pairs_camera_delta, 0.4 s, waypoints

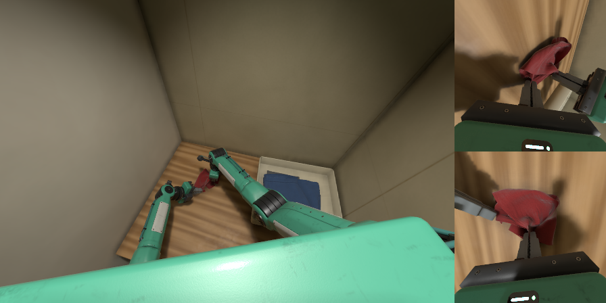R -79 156 981, -16 64 75, 13 -74 66, 2. L -154 218 948, 64 9 76, 50 -80 -33, 2. Base. Head -9 52. Camera 905, 0 -62 -79

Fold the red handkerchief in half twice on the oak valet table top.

R: position x=+0 y=+10 z=+14 grip=+7 | L: position x=-1 y=+3 z=+3 grip=-2 | base forward=+0 left=+0 turn_left=+0.0 | head pan=+0.1 tilt=+0.2
